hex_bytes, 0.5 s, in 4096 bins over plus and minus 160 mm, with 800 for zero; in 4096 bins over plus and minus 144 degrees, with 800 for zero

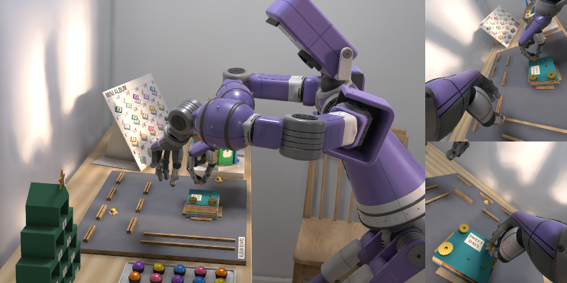R 2 658 1827, 0 100 0, -100 0 3, 3, tips 15 36 124, 25 59 126, 6 51 123, -10 43 56. L -82 583 1606, 0 100 0, 53 0 -85, 32, tips 15 -23 124, 23 -70 125, 6 -70 125, -10 -40 66. Base. Camera 763, 2 28 96, 100 -6 0

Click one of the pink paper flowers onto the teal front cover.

7D481F89F80180380AFFF7FF7E380B7FA81F80C80080F8088007F682C800800800800800800AA7800800800800800800800800800800800800800800800
